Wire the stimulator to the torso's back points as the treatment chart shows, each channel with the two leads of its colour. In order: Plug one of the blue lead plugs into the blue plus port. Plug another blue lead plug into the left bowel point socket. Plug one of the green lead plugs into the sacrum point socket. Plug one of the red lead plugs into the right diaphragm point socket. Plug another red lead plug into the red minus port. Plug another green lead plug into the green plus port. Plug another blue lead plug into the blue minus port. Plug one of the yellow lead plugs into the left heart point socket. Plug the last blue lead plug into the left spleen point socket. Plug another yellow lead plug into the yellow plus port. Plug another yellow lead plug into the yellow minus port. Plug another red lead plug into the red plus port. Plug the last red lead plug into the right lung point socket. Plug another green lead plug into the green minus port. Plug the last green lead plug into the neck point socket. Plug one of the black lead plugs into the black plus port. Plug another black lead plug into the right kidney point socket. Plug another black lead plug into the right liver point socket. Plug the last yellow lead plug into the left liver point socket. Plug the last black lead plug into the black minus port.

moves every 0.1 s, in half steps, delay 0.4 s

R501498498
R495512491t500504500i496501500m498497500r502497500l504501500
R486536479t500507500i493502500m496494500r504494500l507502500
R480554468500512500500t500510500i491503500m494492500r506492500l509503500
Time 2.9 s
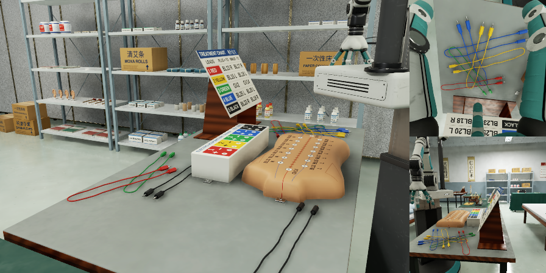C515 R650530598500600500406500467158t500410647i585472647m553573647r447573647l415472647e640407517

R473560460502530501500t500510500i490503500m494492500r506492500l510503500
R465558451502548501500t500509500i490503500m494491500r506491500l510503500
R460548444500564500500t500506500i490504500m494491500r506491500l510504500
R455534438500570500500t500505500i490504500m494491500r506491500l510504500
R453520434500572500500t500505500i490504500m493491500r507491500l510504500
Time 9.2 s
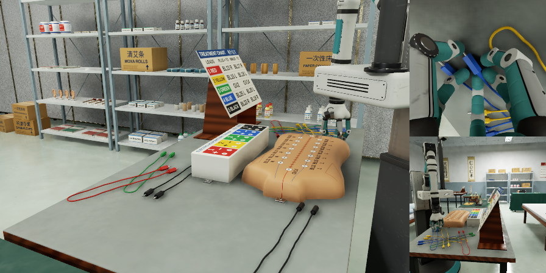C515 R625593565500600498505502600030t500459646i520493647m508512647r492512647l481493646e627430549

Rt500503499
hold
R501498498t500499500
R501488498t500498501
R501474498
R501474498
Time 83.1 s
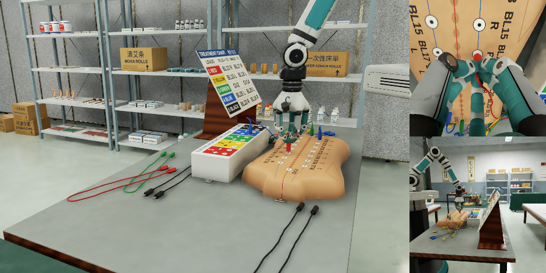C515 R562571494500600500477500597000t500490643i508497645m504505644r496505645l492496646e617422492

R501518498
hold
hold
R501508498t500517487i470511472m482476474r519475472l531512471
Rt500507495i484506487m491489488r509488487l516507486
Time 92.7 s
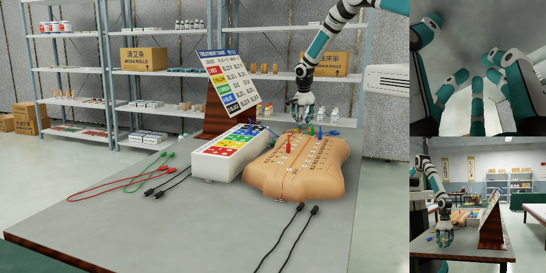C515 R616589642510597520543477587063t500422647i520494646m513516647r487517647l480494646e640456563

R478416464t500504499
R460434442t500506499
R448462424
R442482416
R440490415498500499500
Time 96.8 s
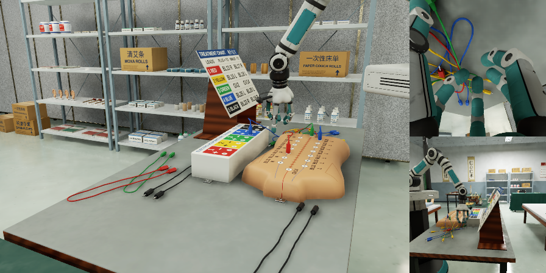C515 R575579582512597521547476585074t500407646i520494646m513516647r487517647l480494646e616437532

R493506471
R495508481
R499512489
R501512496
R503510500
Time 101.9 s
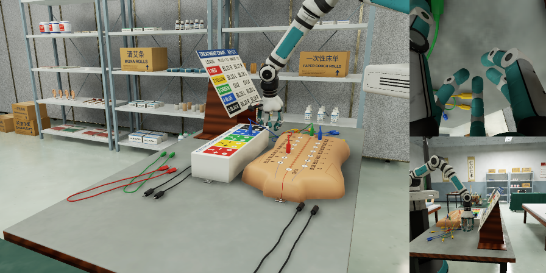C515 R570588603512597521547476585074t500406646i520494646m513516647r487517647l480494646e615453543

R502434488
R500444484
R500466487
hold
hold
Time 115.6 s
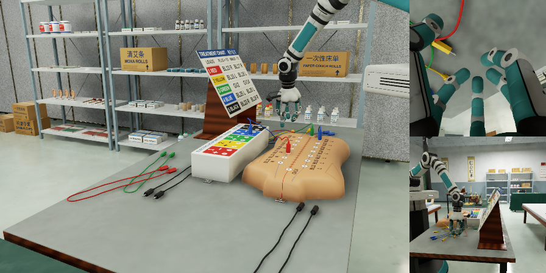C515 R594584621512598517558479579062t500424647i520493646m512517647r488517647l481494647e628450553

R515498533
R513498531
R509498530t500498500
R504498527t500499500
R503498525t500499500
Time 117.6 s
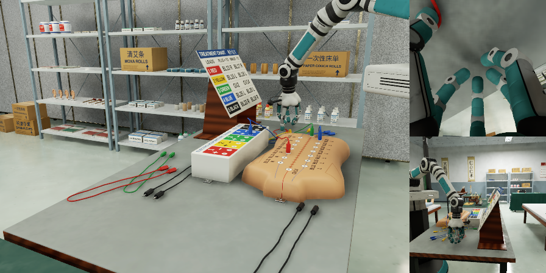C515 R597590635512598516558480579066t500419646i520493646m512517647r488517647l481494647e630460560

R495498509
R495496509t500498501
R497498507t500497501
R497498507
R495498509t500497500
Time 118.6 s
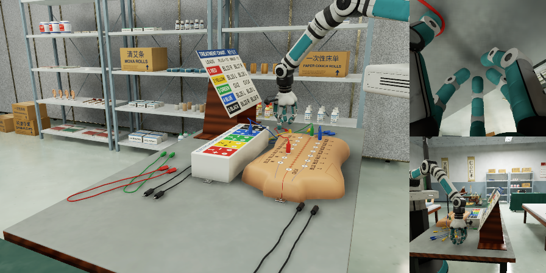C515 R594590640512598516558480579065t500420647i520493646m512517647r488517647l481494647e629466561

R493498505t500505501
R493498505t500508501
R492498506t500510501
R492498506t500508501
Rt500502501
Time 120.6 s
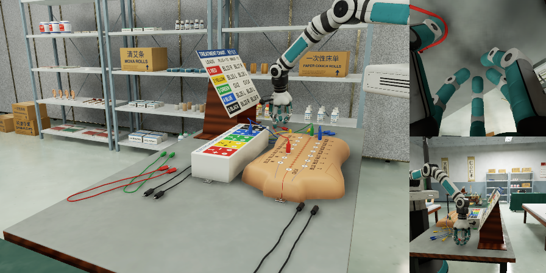C515 R589590643512598517558479579060t500427646i520493646m512517647r488517647l481494647e628471562

R498498499t500493500
R484498500t500491499
R474498497t500493498
R484494482t500497499
R500490472t500503499
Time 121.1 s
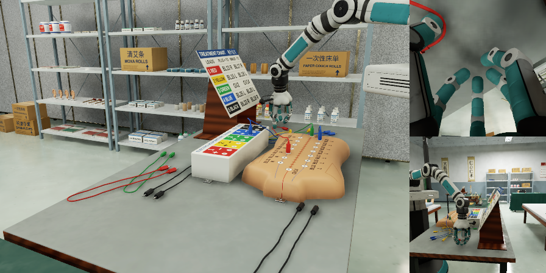C515 R589590643512598517558479579065t500420647i520493646m512517647r488517647l481494647e628471562

R506484477t500509500
R505480484t500509501
R504478485t500506501
R506476487t500503501
R504470488
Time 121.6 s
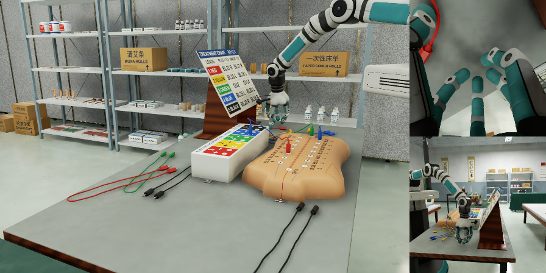C515 R586589640512598517558479579068t500415645i520493646m512517647r488517647l481494647e626468560

R504468488
R504468488
R507468488
R507468488
R506472489
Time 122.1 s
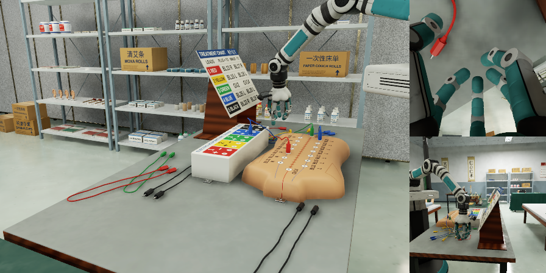C515 R587581636512598517558479579063t500424647i520493646m512517647r488517647l481494647e627460557

R502484494
R501494498
R503498500
hold
R504500498495500503500
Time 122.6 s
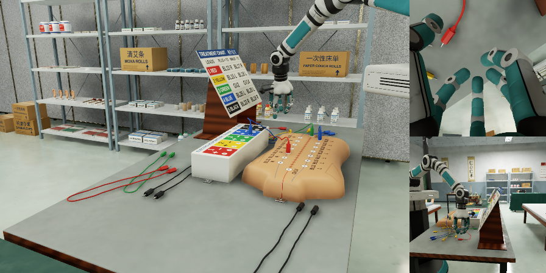C515 R588575633512598517558479579063t500424647i520493646m512517647r488517647l481494647e628453555

R504506498477500515500
R503512497468494523500
R503516497479472516500
R501520493492446506500
R497520487499424502500
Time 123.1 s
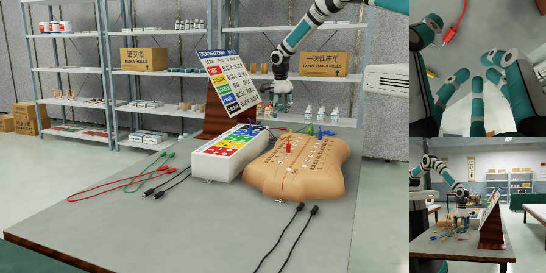C515 R587575633510599513558484580063t500424647i520493646m512517647r488517647l481494647e629455557

R497520487500412500500
R499518486500406500500
R498516483500404500500
R497510482500404500500
R495504478500406500500
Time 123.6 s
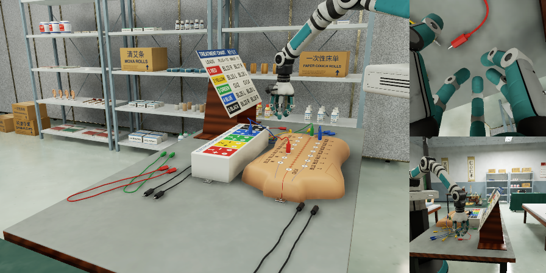C515 R587581631500600500517500599063t500424647i520493646m512517647r488517647l481494647e631459560

R495500478500408500500
R495500478500416500500
R497500482500438500500
R499500486500462500500
R499498494500482500500
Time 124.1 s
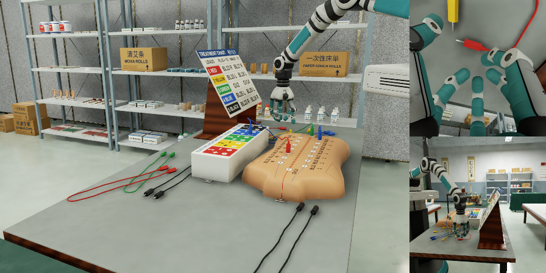C515 R585584626500600500433500574063t500424647i520493646m512517647r488517647l481494647e629458558

hold
hold
Rt500505500
Rt500532500
hold
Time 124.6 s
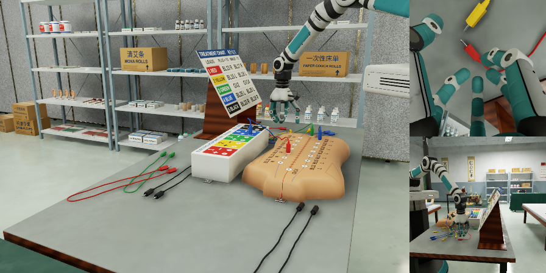C515 R584585623500600500409500541063t500424647i520493646m512517647r488517647l481494647e628457557

Rt500527499
hold
hold
hold
hold
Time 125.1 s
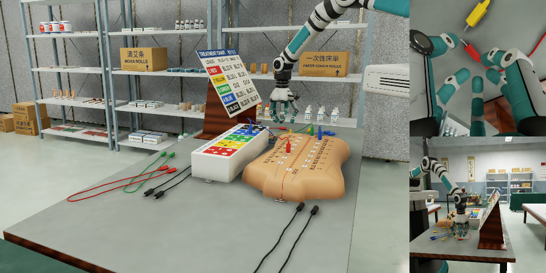C515 R584585623500600500409500541042t500454647i520493646m512517647r488517647l481494647e628457557

hold
R503516500498498499500
R504532501
R503534500500498497500
R503524500
R503516497
R504510498
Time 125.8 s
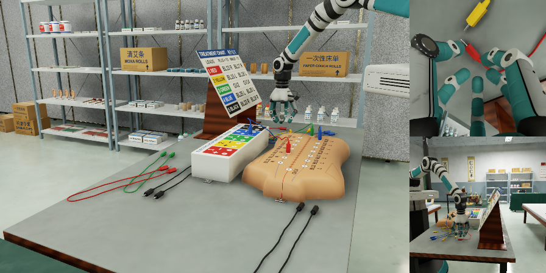C515 R584587623501600499408501540039t500459646i520493646m512517647r488517647l481494647e628461559

hold
R503500500
hold
hold
hold
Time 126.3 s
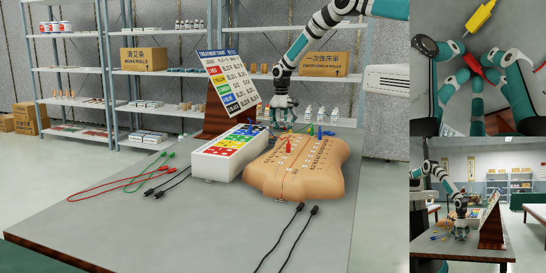C515 R584593623502600499408502540039t500459646i520493646m512517647r488517647l481494647e627464559

Rm500499500
Rm496494500r504495500
hold
hold
hold
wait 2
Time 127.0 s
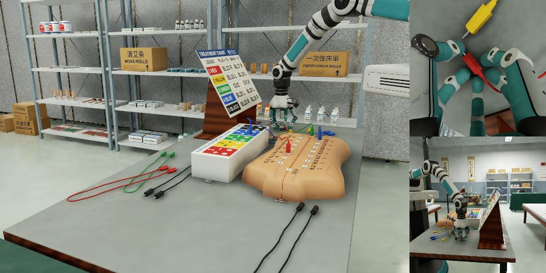C515 R584593623502600499408502540034t500459646i520493646m510514647r490514647l481494647e627464559

hold
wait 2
R501482498
R501470498
R501476498
hold
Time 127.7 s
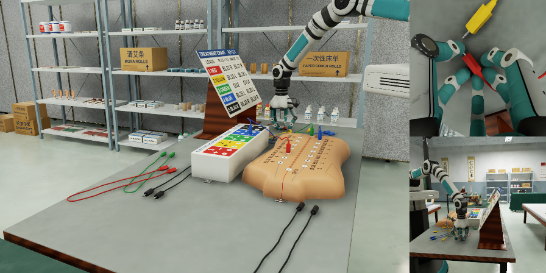C515 R584593623502600499408502540030t500459646i520493646m508511647r491512647l481494647e627464559

R503498500
hold
hold
R503496497m499499500r501499500l501500500
Rt500504500i497501500m497496500r503496500l505501500
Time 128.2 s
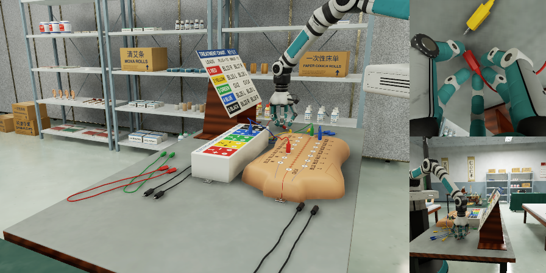C515 R584589623502600499408502540030t500459646i520493646m508511647r491512647l481494647e627461559

R503494500i496502500m497495500
Rt500505500i496502500m496495499r504495499l506502499
R503494500t500505500i495502500m495494501r505494500l506502499
R501492498t500505500i495501500m495494501r505495501l506502499
R501486498t500505500i495501500m498499498r502500499l505502500
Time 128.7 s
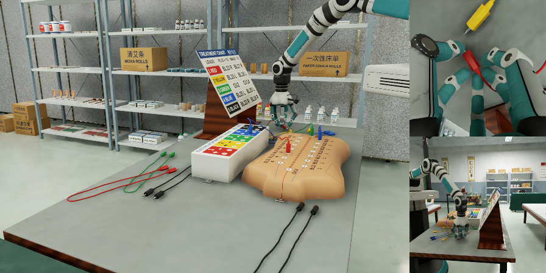C515 R584589623502600499408502540027t500461646i519494646m507510647r492510647l483494647e627461558

R501484498t500505500i495502500r502500497l506503499
R503478500t500505500i494502499l506503499
R503472497t500505500i494503499l507503501
R497458487500500503500t500505500i498501499l501501499
R492442475502500504500t500505500i500501499
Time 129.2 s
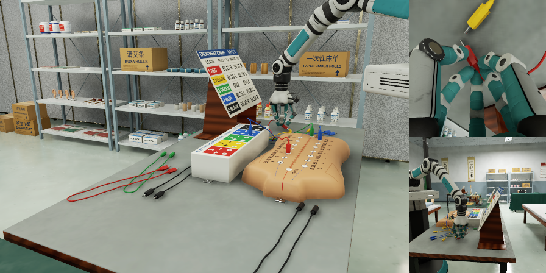C515 R584587623502600499408502540018t500468646i513495647m506507650r493507649l489495648e628460558

R487418466t500505500
R481400456499502502500t500505500
R478390448499514502500t500505500
R475392439500526500500t500505500
R466410421498538499500t500505500
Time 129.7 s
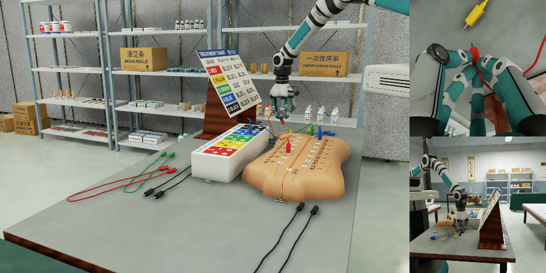C515 R583576620500600500408500540015t500476646i511496647m507508648r493509648l491496648e629448553

R458434406498546499500t500505500
R451464393497548500500t500505500
R448486386499550502500t500505500
R448496383500550500500t500506500
R447498382497550500500t500506500
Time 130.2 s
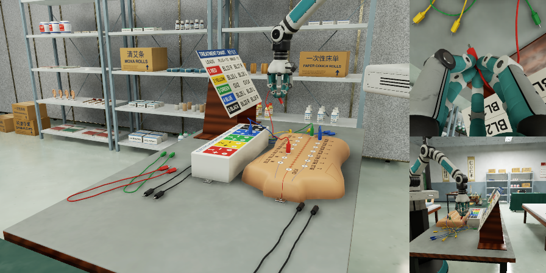C515 R574549603500600501420500559010t500483647i511495647m507508648r493509648l491495647e631429537

R447498382497550500500t500507499
R448498383499550502500t500508498
R448496383499550502500t500509498
R448498383499550502500t500509498
R447498385499550502500t500510498
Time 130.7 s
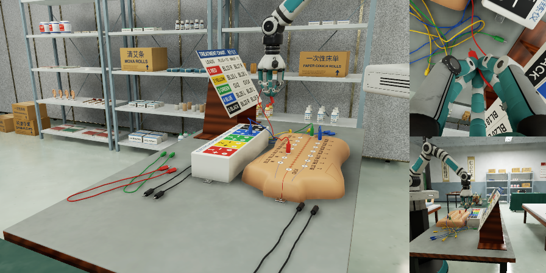C515 R559547571500600500455500590007t500488648i512496647m507509648r493510648l490497647e626423522

R447498385499550502500t500511495i489503494m492489493r508490493l511503494
R448498383500550500500t500511493i486503493m491488492r509488492l513504493
R448498383500550500500t500511492i485503492m491487491r509486491l515504492
R448498383499550502500m491487492
R448498383499550502500t500509495i490503495m493491495r506491495l509502496
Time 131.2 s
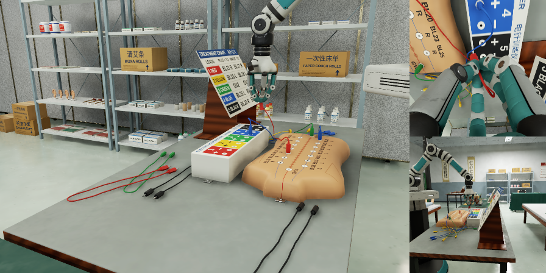C515 R543547536500600501506499600003t500494649i512497647m506509648r494510648l490497647e620422508

R448502383499550502500m493491494
R449510389499550502500l509502495
R461532414499550502500
R476552444499546502500
R490554474499536502500
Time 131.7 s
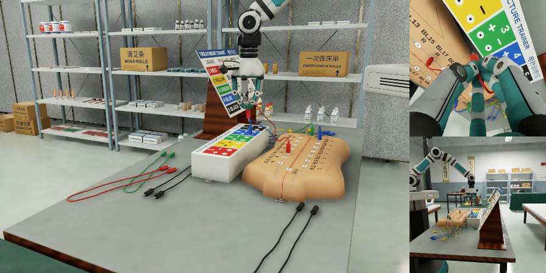C515 R529547507500600501547499588001t500494648i511497647m505507648r494508648l493498647e612427495

R499544492499522502500
R503524500499510502500
hold
hold
hold
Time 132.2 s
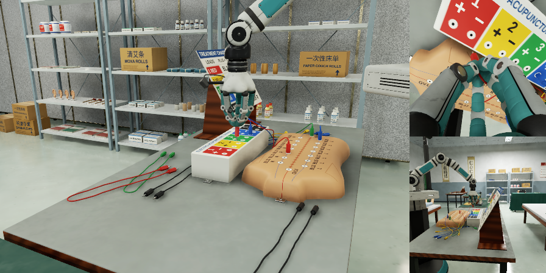C515 R521558490500600501578499563001t500494648i511497647m505507648r494508648l493498647e604435489

R500498500
R496498499
R491500498
R488500498
R487500497
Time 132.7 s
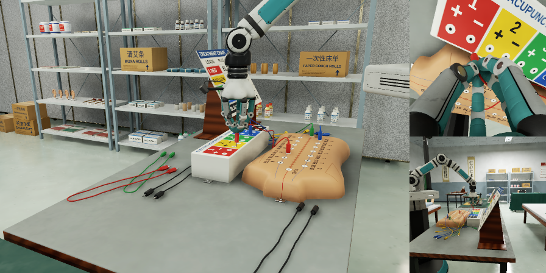C515 R521560490500600500579500561001t500494648i511497647m505507648r494508648l493498647e603436489

R487502497
R488502498
R494502501
R498498499
hold
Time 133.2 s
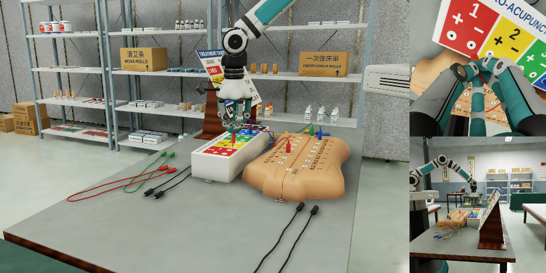C515 R518561490500600500579500561001t500494648i511497647m505507648r494508648l493498647e601439489

hold
hold
R500498500
R498500499
R501500498
R506502499
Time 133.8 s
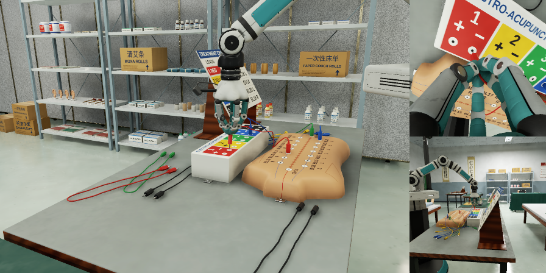C515 R516561489500600500579500561001t500494648i511497647m505507648r494508648l493498647e600440489

R507506501
R504508498
R501508496
R498504493
R500504490
